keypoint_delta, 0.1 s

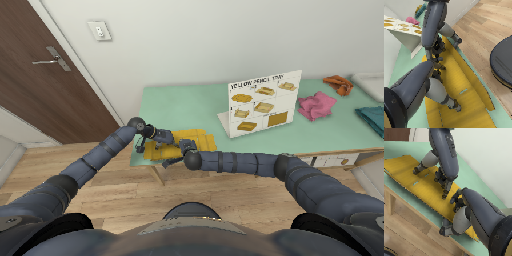R -38 657 304, -2 100 8, -25 -9 97, 29, tips 16 17 107, 16 77 108, 6 44 74, -10 40 66, -21 39 60. L -129 664 338, -1 100 1, -100 -1 -9, 73, tips 15 13 123, 15 -107 123, 6 -43 75, -10 -40 66, -22 -39 60. Base. Head 0 55. Camera 675, 0 82 58, 100 0 0

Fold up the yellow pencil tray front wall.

R502494517500499500500501491t499500499i500500501m500500499r500500500l500500500 L501512500509497499479501496t499497501i502506502m500500500r500500500l500500500 B500500500 E499500
